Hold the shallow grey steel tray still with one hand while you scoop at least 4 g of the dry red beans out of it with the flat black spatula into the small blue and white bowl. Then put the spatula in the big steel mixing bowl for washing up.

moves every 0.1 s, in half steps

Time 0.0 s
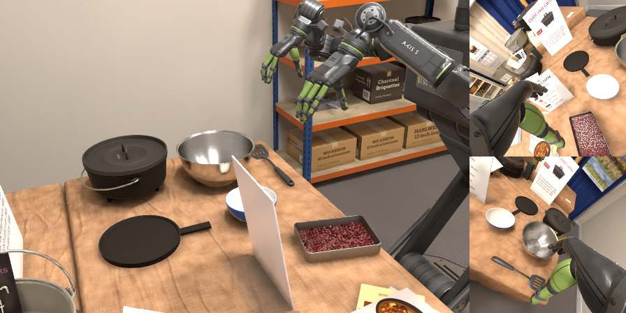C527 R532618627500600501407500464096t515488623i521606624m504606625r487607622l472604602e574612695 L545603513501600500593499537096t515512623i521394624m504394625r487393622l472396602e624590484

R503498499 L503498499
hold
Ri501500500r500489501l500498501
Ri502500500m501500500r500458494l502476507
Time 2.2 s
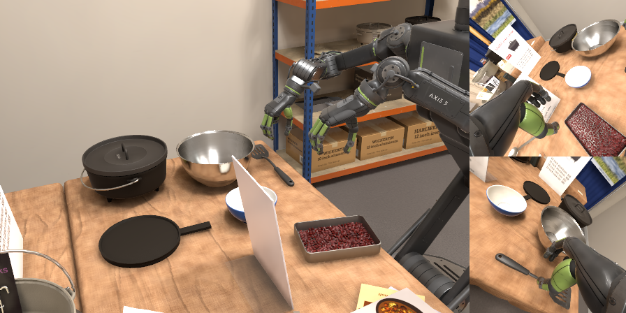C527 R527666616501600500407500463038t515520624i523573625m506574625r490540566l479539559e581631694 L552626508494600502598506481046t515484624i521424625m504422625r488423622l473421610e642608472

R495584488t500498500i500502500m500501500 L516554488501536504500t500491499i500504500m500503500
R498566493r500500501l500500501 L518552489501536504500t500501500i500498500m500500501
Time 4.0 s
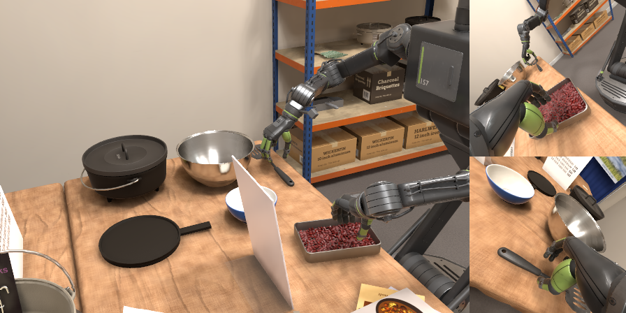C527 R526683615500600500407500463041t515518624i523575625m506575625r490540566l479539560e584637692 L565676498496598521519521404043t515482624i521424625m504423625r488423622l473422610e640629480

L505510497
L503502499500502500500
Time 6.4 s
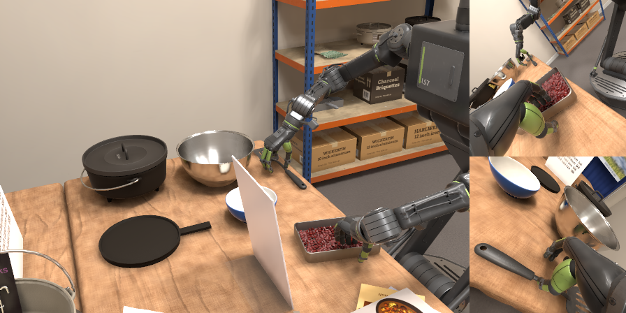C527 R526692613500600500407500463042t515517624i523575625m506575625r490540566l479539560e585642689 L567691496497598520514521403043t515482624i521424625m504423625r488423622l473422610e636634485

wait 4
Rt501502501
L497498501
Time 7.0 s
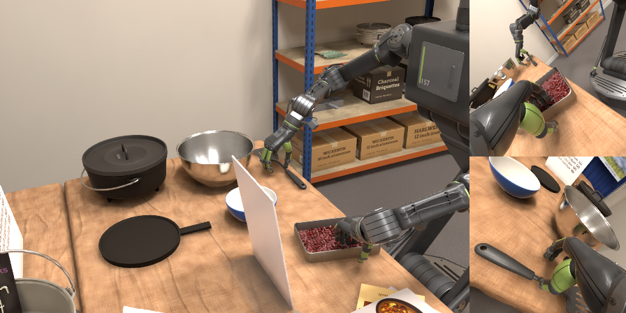C527 R526692613501600500407500463042t515518624i523575625m506575625r490540566l479539560e585642689 L567691496497598520514521403043t515482624i521424625m504423625r488423622l473422610e636634485

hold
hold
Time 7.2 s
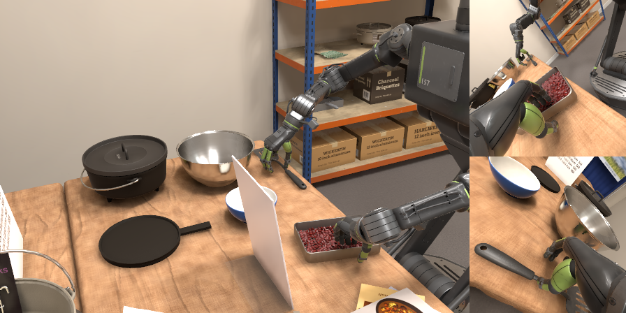C527 R526692613501600500407500463042t515518625i523575625m506575625r490540566l479539560e585642689 L567691496497598520514521403043t515482624i521424625m504423625r488423622l473422610e636634485

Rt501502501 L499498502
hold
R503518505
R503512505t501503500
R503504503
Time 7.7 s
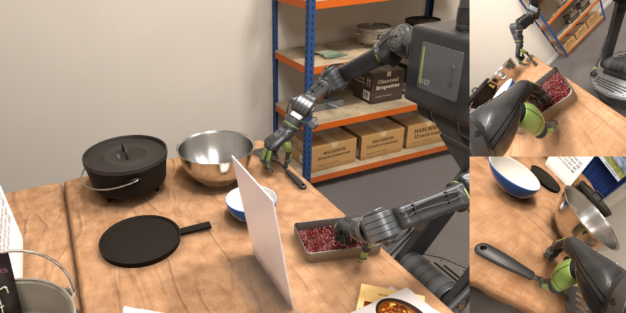C527 R526692613501600500407501463041t515518625i523575625m506575625r490540566l479539560e585641689 L567691496497598520514521403043t515482624i521424625m504423625r488423622l473422610e636634485

R506490502
R511476497
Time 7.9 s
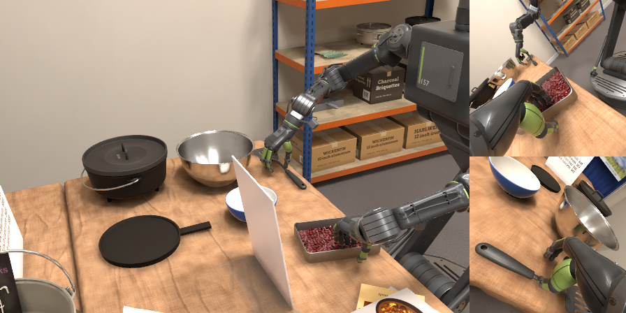C527 R526691613501600500407501463040t515520625i523575625m506575625r490540566l479539560e585641690 L566691496497598520514521403043t515482624i521424625m504423625r488423622l473422610e636634485

R523474488t500500499
R533482481t500498499
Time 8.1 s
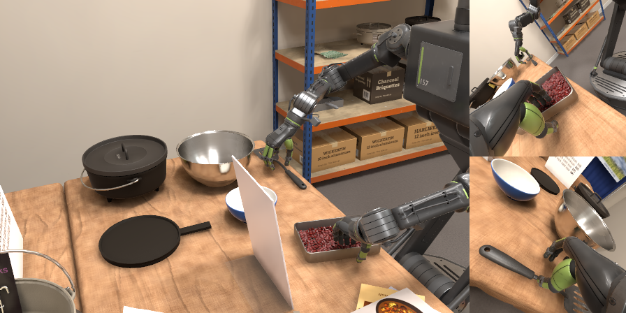C527 R528689612500600500407500463039t516521625i523575625m506575625r490540566l479539560e585641690 L566691496497598520514520403043t515482624i521424625m504423625r488423622l473422610e636634485

R538498478
R534510479500498500500
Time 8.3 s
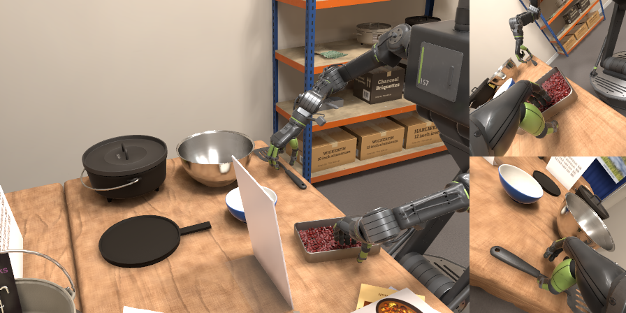C527 R531688610500600500407500463040t516519624i523575625m506575625r490540566l479539560e585642689 L567691496497598520514520403043t515482624i521424625m504423625r488423622l473422610e636634485

R523518486
R511520493
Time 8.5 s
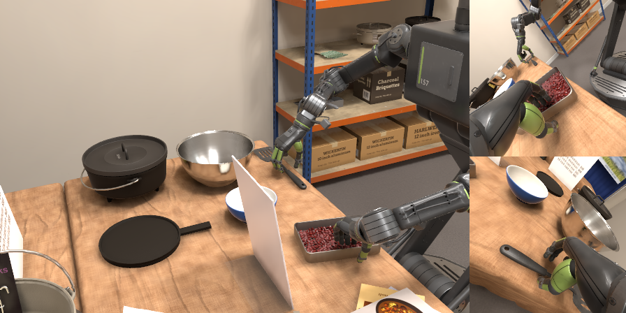C527 R535690607500600500407500462041t515519624i523575625m506575625r490540566l479539560e586644688 L567691496497598520514521403043t515482624i521424625m504423625r488423622l473422610e636634485

R504520499
R504518501
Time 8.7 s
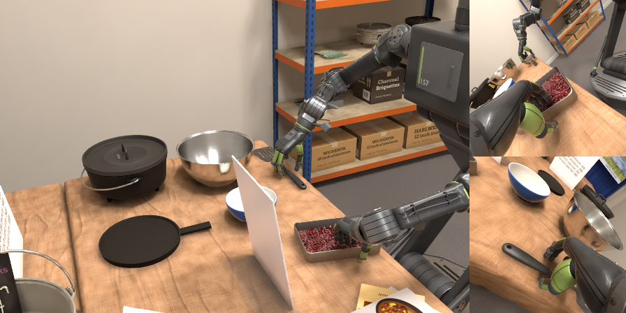C527 R535693607500600500407500462041t515518624i523575625m506575625r490540566l479539560e587645688 L567691496497598520514521403043t515482624i521424625m504423625r488423622l473422610e636634485

R502512501
R500504500
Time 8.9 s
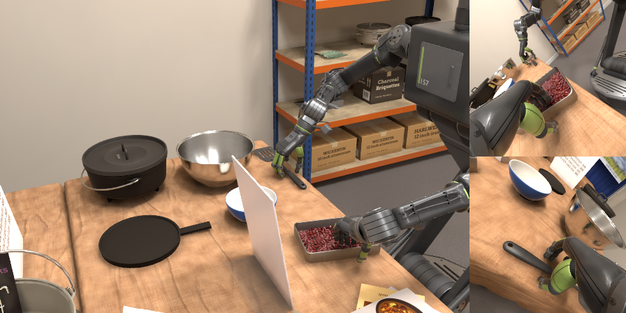C527 R535694607500600500407500462041t515518624i523575625m506575625r490540566l479539560e587645688 L567691496497598520514520403043t515482624i521424625m504423625r488423622l473422610e636634485

hold
R502498501
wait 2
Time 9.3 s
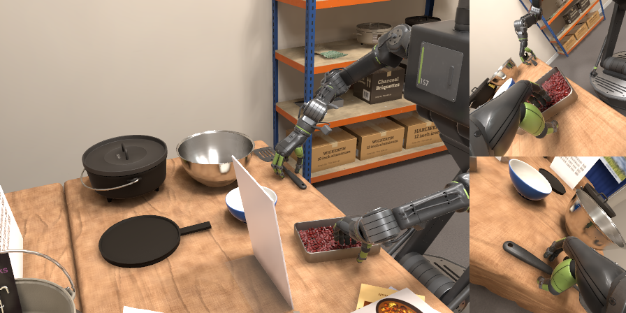C527 R535695607500600500407500462041t515518624i523575625m506575625r490540566l479539560e587645688 L567691496497598520514520403043t515482624i521424625m504423625r488423622l473422610e636634485

R502502501
R502504501
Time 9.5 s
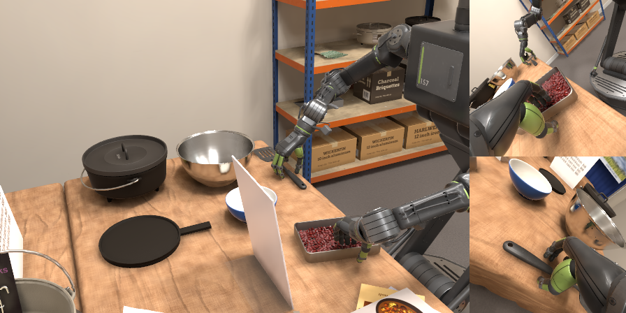C527 R535695607500600500407500462041t515518624i523575625m506575625r490540566l479539560e587645688 L567691496497598520514520403043t515482624i521424625m504423625r488423622l473422610e636634485

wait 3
R502502501
R502504501
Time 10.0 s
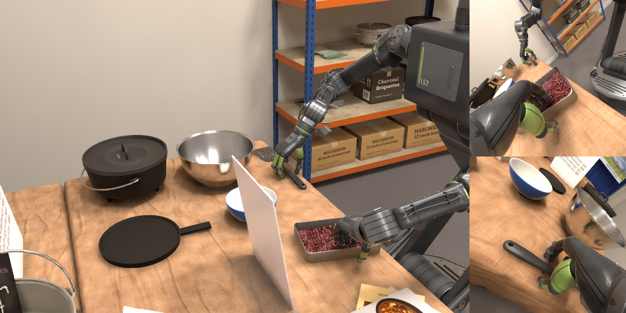C527 R535695607500600500407500462041t515518624i523575625m506575625r490540566l479539560e587646688 L567691496497598520514520403043t515482624i521424625m504423625r488423622l473422610e636634485

hold
Rt500500501
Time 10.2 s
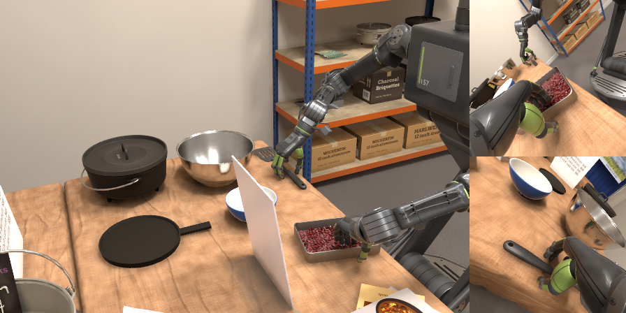C527 R535695607500600500407500462042t515518624i523575625m506575625r490540566l479539560e587646688 L567691496497598520514521403043t515482624i521424625m504423625r488423622l473422610e636634485

Rm501501501
Rt499500501
hold
R501502503
R501498503
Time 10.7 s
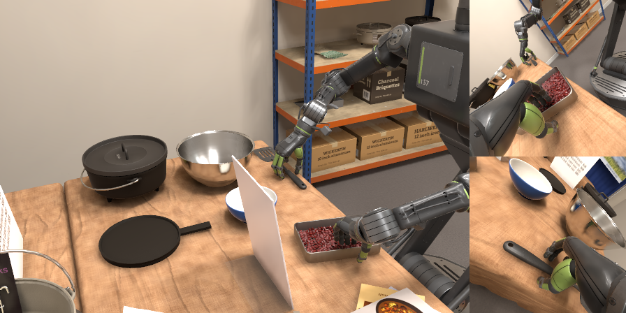C527 R535695607500600500407500462041t515518625i523575625m507575626r490540566l479539560e587646688 L567691496497598520514521403043t515482624i521424625m504423625r488423622l473422610e636634485

hold
Rm499500500
hold
Rt500500499
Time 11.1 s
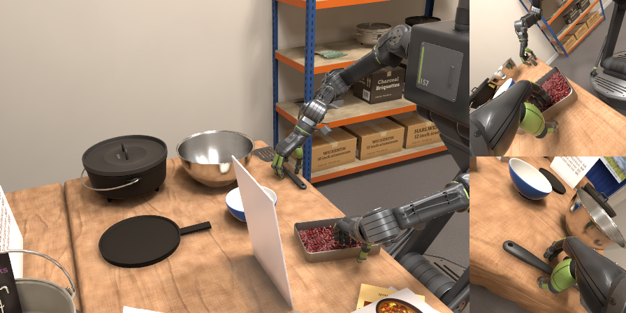C527 R535695607500600500407500462042t515518625i523575625m506575626r490540566l479539560e587646688 L567691496497598520514520403043t515482624i521424625m504423625r488423622l473422610e636634485

R502498501t500507499i500496500m500495499
hold
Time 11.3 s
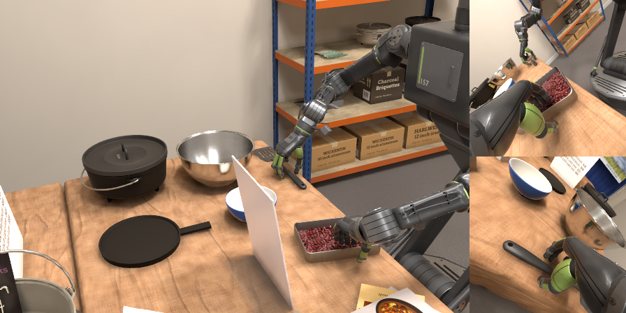C527 R535695607500600500407500462036t515522624i523573625m506573625r490540566l479539560e587646688 L567691496497598520514520403043t515482624i521424625m504423625r488423622l473422610e636634485

Rt500504500i500496500m500495500
Rt500503500i500496500m500496500
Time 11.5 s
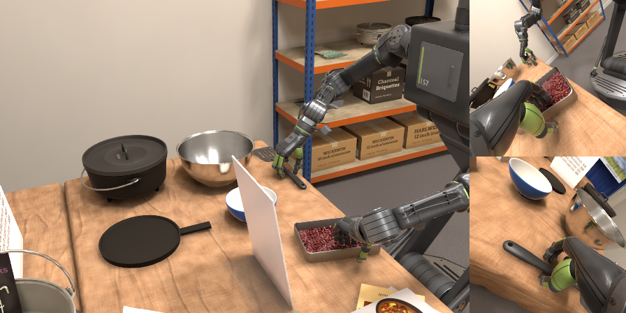C527 R535695607500600500407500462031t515524624i523571625m506571625r490540566l479539560e587646688 L567691496497598520514520403043t515482624i521424625m504423625r488423622l473422610e636634485

Rt500503500i500496500m500496500
Ri500496500m500495500
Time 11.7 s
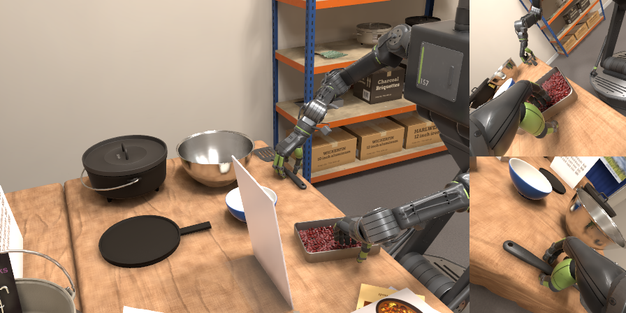C527 R535695607500600500407500462026t515526624i523568625m506567625r490540566l479539560e587646688 L567691496497598520514520403043t515482624i521424625m504423625r488423622l473422610e636634485

Rt500503500i500496500m500496500
Rt500503500i500496500m500496500
